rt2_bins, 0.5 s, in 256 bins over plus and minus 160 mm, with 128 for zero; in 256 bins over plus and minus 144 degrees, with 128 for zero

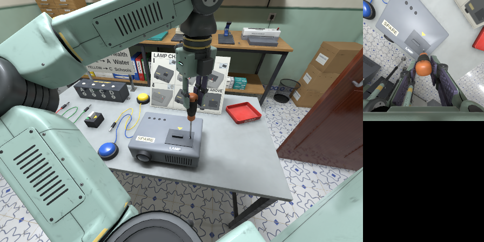R 523 -224 284, 0 0 -100, 10 -100 0, 31. Base. Head -27 45. Camera 228 -37 541, 63 -32 -71, -45 -89 0

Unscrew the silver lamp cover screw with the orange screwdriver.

0 127 129 135 128 128 161 252 128 128 128 128 128
